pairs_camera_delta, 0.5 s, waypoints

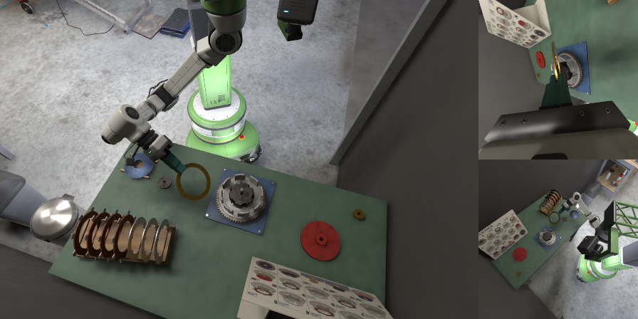R -195 31 853, 66 67 32, -60 22 77, 3. Base. Camera 970, 1 -51 -86

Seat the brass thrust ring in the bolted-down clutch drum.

position x=+137 y=+20 z=+39 rotation rx=+1.2 ry=+8.0 rz=-4.4 grip=-2 | base forward=+0 left=+0 turn_left=+0.0
